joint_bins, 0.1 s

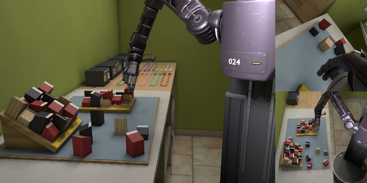R joints 31 131 -112 107 25 43 21, 80 -494 117, 7 -13 -99, 84 54 -1, 51, tips 12 8 104, 20 71 105, 5 71 105, -8 34 55, -18 33 50. Torso joints 667. Base. Camera 877 276 393, -71 -66 -25, -67 74 -2

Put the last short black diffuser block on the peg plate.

117 126 145 142 129 117 138 160 128 128 128 128 128 128 128 128 128 128 128 128 128 128 128 128 128 128 128
